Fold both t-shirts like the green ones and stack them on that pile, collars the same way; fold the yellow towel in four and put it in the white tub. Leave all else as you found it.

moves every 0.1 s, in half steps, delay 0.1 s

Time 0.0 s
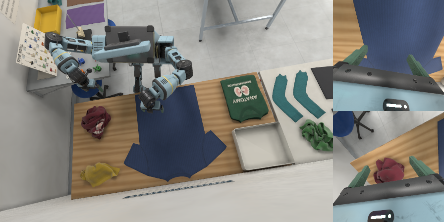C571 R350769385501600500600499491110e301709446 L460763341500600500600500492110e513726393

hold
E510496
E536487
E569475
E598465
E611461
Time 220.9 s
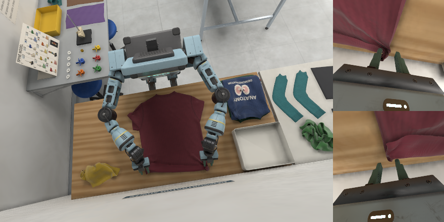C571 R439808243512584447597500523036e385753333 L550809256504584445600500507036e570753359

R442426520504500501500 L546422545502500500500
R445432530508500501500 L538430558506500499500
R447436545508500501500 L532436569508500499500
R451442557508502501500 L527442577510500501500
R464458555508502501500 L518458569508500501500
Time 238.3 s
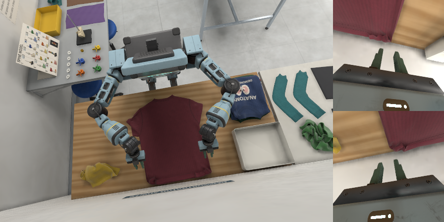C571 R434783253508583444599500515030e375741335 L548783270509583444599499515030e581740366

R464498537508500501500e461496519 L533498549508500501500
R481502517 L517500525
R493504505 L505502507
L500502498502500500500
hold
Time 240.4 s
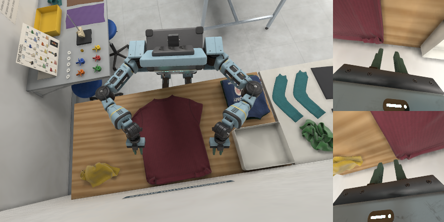C571 R433782274499585447600500498030e385740362 L561782272499585448600500498030e611739359

B498514490
B499508494
L498500500
hold
hold
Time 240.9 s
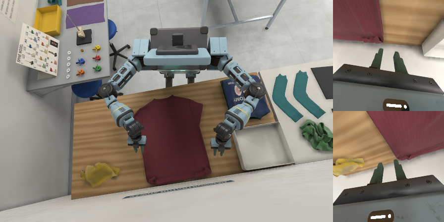C571 R434782277497585447600500495030e389740366 L561782271498585448600500495030e615739356

hold
hold
R517502517502498500514 L498502500500498500508
R536504536506496500500 L494506498500496500500
R555506553510496501500 L492508498500496500500
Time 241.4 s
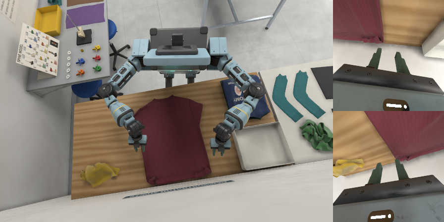C571 R437783279498586448600500496043e389740366 L561783271498585448600500496038e614739356

R567506565512494501500 L492510498500494500500
R574508570512492501500 L492512498500492500500
R574512570512492501500e517494487 L490514497500492500500
R574514568512494499500e527492481 L490514495500494500500
R574514566514494499500 L490516495500494500500
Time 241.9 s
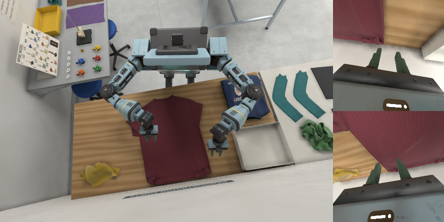C571 R455785297500591458600501503044e392739364 L559786270502585448600499503038e612740354

R576514566514492501500 L490516495500494500500
R578514566512492501500 L492514494498492500500
R577516564512494499500 L494516494500492500500
R575516564514494499500e547502476 L492518494500494502500
R575518562514492501500e551500475 L490518493500494502500
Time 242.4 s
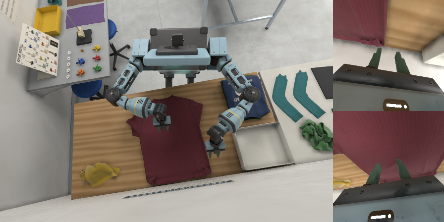C571 R476789315502595469600501509044e402740358 L556790268505585448600500509038e608742352

R577518562512492501500e557504475 L491518490500492500500
R577520562512494499500e559510477 L492518492500492500500
R575518560512494499500 L492518492500494500500
R577520558512496501500 L491520490
R579522558510498501500 L491522490
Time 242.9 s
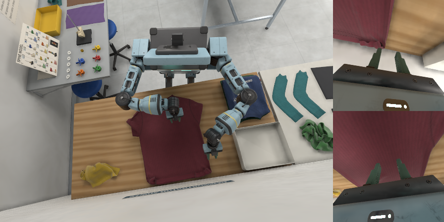C571 R497794332503598480599500515044e417742351 L554795266508586449599500515038e604744350

R577522556510500501500 L491520488
R577524554510500501500 L491522488
R579528554510500501500e582514494 L491524486
R579528554508500500500 L491524484
R581528552508500500500 L491524484
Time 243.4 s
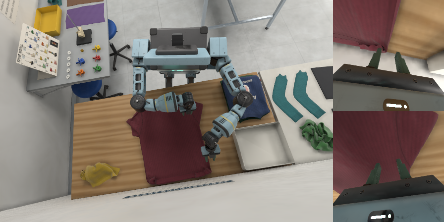C571 R519801347501599490599501515044e440746348 L552802263508586449599500515038e599748348

R581530552510500501500 L491524484
R579534552510500501500 L491528484
R577532548508500500500 L491528482
R562526539506500500500 L493520486
R543518526504500500500 L495514490e488500497
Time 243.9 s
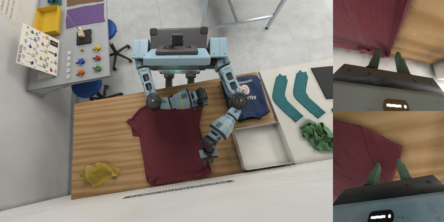C571 R540809361500600498599500515044e462753351 L549809258508586449599500515038e594752346

R521508513
hold
L498500500
hold
R500504502 L500504498
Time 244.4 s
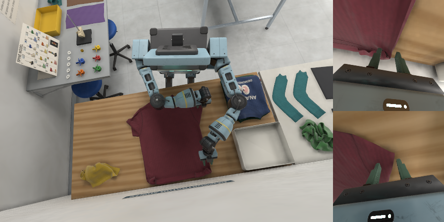C571 R544811363500600500599500515044e468755353 L549810257508585449599500515038e592752346

R501522512 L501522486
R501540522502498500500 L501540474498498500500
R501532516 L501532480
R498514506 L500506494
R498506502 L500494502
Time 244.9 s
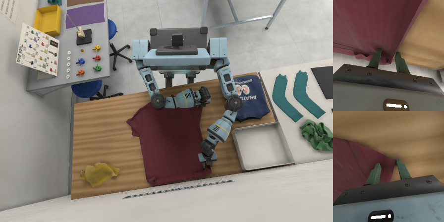C571 R544816366500600500599500516044e469758354 L549816253508585448599500516038e587755345

L500498502
L502504498
R500504500
L500504498
L500504498
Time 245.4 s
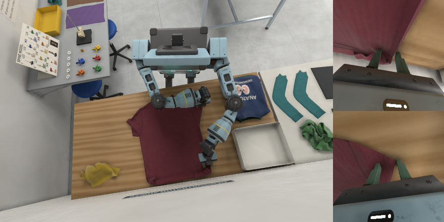C571 R544816366500600500599500516044e469758354 L549816254508585448599500516038e587755345

L500506496
L500506496
hold
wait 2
R500506500502502498460 L502506498502500500462
R496504500502502498460 L500506498
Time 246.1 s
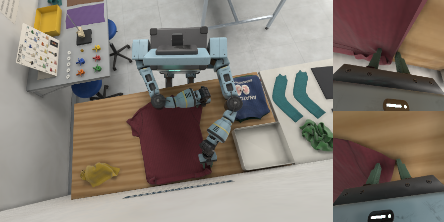C571 R544816366500600500599500516044e469758354 L549816253508585448599501516038e587756345

R492504500500500500460 L496506498500500498500
R492504498 L496506498
R492504496 L496508498
R490504497 L494508498
R488506497 L492508498
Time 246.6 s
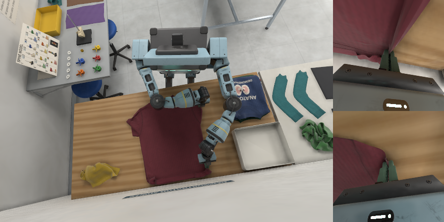C571 R543816366500600500599500516004e467758354 L548816253508585447599500515003e585756344

R488506497 L490508499
R488504495 L490508499
R490504497 L492508498
hold
R496506498
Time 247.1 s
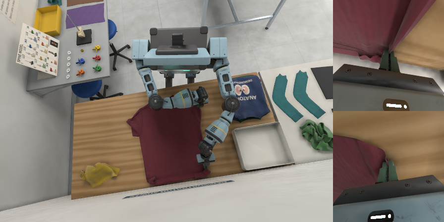C571 R540816366500600500599500516004e465759353 L546816252508585447599500516003e583756344

hold
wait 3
R494488496502500500500 L498498502
R490468497 L494486504
R484448495502502498500 L492472502
R476438497 L488462503
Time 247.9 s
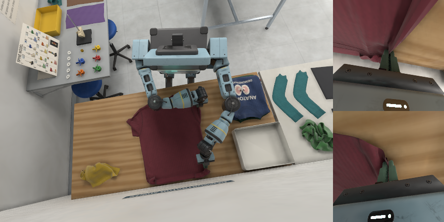C571 R539813366500600501599500516004e463757352 L545815252508585448599500515003e583755344

R466436496500500498500 L484460501498500500500
R458442492500500496500 L478464497496500498500
R451450491502500494500 L474470495
R443456491502500494500e433478489 L470474496498500498500
R437464491502500494500 L470478496496500498500
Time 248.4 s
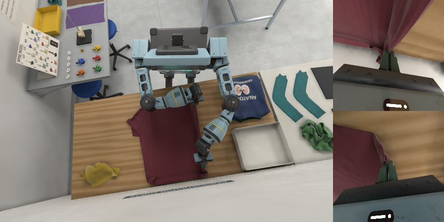C571 R529797364504600501599496515004e452751349 L540805252509584446599500515003e581751343

R435472491504500492500 L468484494496500498500
R433482489504500492500 L466490494498500498500
R431488488502500492500 L464492494498500496500
R429498490501500490500 L464496496498500496500
R431504490501500488500 L464502496498500496500
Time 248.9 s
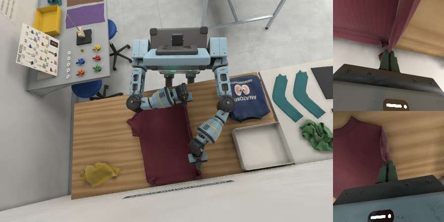C571 R511790361512599502598488515004e430750349 L531801251510582444599498515003e573749342

R433512489503500488500 L466506496498500496500
R435520489503500488500 L468510496496500496500
R437528491503500486500 L470516494
R441536491503498484500 L470520496498500496500
R448544493503498482500 L472524495498500496500
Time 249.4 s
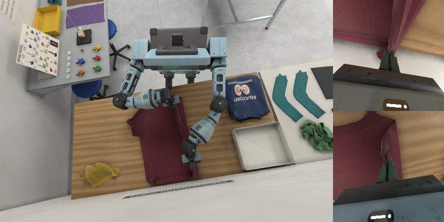C571 R493794358524597504596476514004e405757358 L522803249513580442599496516003e561751342

R454550492503500480500 L476528497498500496500
R466556494505500478500e433534564 L484532497498500494500
R476560497505500478500e447532559 L488532499496500494500
R486550499503500482500 L492526498
R494536498501500488500 L496520500500500498500
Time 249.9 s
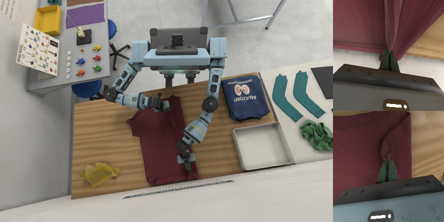C571 R482808357542590508589457513004e386767374 L516811248516578440598491516003e550755344

R498518500500500494500 L500512500500500498500
R500506500
hold
hold
hold
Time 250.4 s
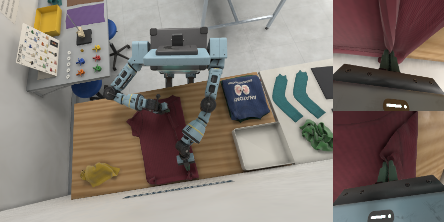C571 R481813357547588508587452513004e383770378 L515813248517578440598491516003e548757345

hold
hold
R500500500500500500522 L500500500500500500521
hold
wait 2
R496496500 L500494502
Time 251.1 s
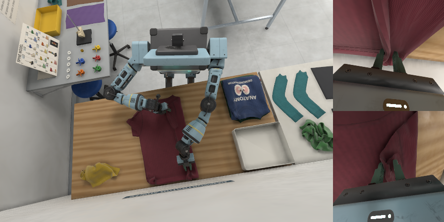C571 R481813357547588508587452513026e383770378 L516813248517578440598491516024e548757345

R488484501 L498480504500502498500e510482493
R480468499 L496462506
R470448494500500504500 L497446516502500500500
R463438490498500508500 L497440526504500502500
R459440484495500510500 L502442530504500502500
